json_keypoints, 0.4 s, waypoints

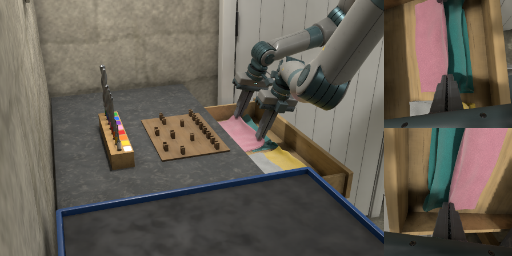R 506 -312 734, 32 -9 -94, 82 51 24, 2. L 411 -137 734, 32 -9 -94, -82 -52 -23, 2. Camera 366 1246 1378, 18 -89 -41, -98 -20 -1
{"right": {"points": [466.8, -302.0, 847.3, 496.4, -317.9, 731.5, 514.7, -306.5, 736.7]}, "left": {"points": [372.5, -125.7, 847.6, 401.8, -142.5, 731.9, 420.1, -131.0, 737.0]}}

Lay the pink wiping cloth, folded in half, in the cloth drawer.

{"right": {"points": [467.3, -301.4, 847.7, 487.0, -323.5, 729.1, 525.1, -299.8, 740.0]}, "left": {"points": [371.5, -125.6, 847.8, 392.0, -148.2, 729.5, 429.9, -124.3, 740.5]}}
